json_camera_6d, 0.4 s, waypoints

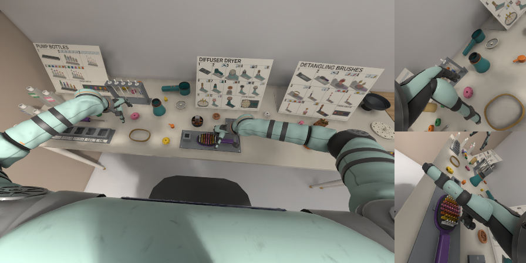R 112 28 706, 1 50 87, -85 -45 27, 1, tips 104 16 35, 16 28 63, 5 30 62. L -349 -92 651, 0 51 86, -8 86 -51, 81, tips 13 10 103, 18 -89 104, 3 -89 105. Base. Camera 694, 0 -50 -87
{"right": {"position": [0.112, 0.028, 0.706], "rotation": [-0.526, 0.741, -0.418, -0.851, -0.452, 0.269], "gripper": 0.001, "thumb": [0.104, 0.016, 0.035], "index": [0.016, 0.028, 0.063], "middle": [0.005, 0.030, 0.062]}, "left": {"position": [-0.349, -0.092, 0.651], "rotation": [0.997, 0.070, -0.043, -0.082, 0.858, -0.506], "gripper": 0.081, "thumb": [0.013, 0.010, 0.103], "index": [0.018, -0.089, 0.104], "middle": [0.003, -0.089, 0.105]}, "base": [0.000, 0.000, 0.000]}

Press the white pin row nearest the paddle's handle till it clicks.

{"right": {"position": [0.116, 0.029, 0.704], "rotation": [-0.264, 0.836, -0.481, -0.965, -0.222, 0.142], "gripper": 0.001, "thumb": [0.104, 0.016, 0.035], "index": [0.016, 0.028, 0.063], "middle": [0.005, 0.029, 0.062]}, "left": {"position": [-0.349, -0.092, 0.651], "rotation": [0.997, 0.070, -0.043, -0.082, 0.858, -0.507], "gripper": 0.081, "thumb": [0.013, 0.010, 0.103], "index": [0.018, -0.089, 0.104], "middle": [0.003, -0.089, 0.105]}, "base": [0.000, 0.000, 0.000]}
